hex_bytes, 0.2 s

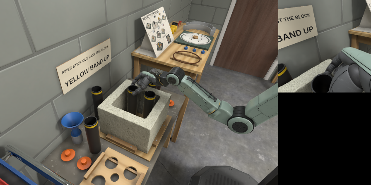R 3 583 765, -68 73 -12, -17 0 98, 33, tips 19 20 149, 19 92 150, 8 54 76, -13 51 68. Base. Camera 800, 3 62 78, 100 -6 0

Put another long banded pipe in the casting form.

7F57FF80C800800800D597DF69C8797C196F881800800800800800800800800800
